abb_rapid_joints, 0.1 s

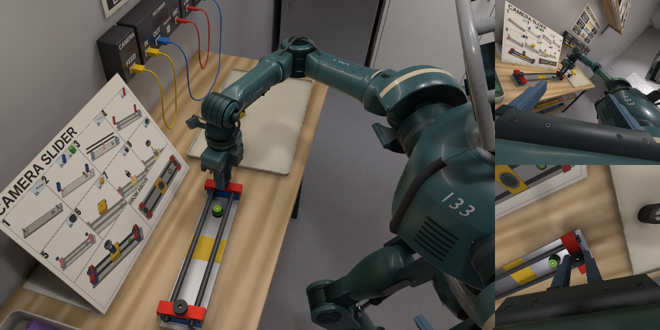R joints 80 59 -78 109 -94 95 83, 437 -273 63, 0 -1 -100, -56 -83 0, 24. L joints 8 51 35 126 -45 81 -6, 308 242 307, 19 -97 -13, -88 -22 42, 110. Torso joints 300. Base. Camera 482 395 792, -11 -69 -71, -99 15 0
T_ROB_R: MoveAbsJ [79.6,58.9,-77.7,108.7,-94.4,95.0,82.8], vmax, fine, tool0;
T_ROB_R: g_MoveTo 24.3;
T_ROB_L: MoveAbsJ [8.1,50.7,35.1,125.9,-44.8,81.1,-6.3], vmax, fine, tool0;
T_ROB_L: g_MoveTo 110.0;
Set_torso [300.0];
Set_base [0.0,0.0,0.0];

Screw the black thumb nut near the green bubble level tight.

T_ROB_R: MoveAbsJ [79.4,58.8,-77.5,108.6,-94.5,95.0,86.7], vmax, fine, tool0;
T_ROB_R: g_MoveTo 0.0;
Set_base [0.0,-0.1,0.0];
